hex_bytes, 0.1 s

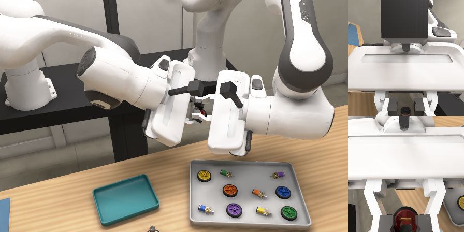R 54 465 626, 84 53 8, -21 45 -87, 33. L 56 441 614, -97 2 23, 19 -45 87, 18. Camera 596, 0 60 80, 100 0 0

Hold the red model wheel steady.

800800800800800800FFF81B7FC76180080080044D
